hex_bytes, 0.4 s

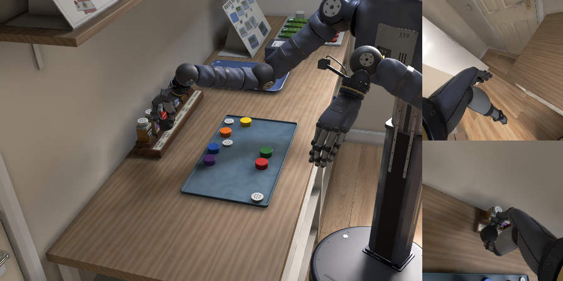R -215 855 1453, 0 100 -1, -84 1 55, 36, tips 16 22 124, 24 74 125, 5 73 125, -10 43 56, -22 42 51. L 241 677 980, 0 100 0, 72 0 70, 96, tips 15 12 123, 21 -106 124, 4 -106 125, -13 -107 122, -28 -104 102. Base. Camera 1882, -4 54 84, 100 7 0

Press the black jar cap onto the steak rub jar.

7A0C127997FB7EC902C6A80D8347D98017EC7F58017F17F3800800800800800800800800800800800800000800800800800800800800800800800800800800800800800800800
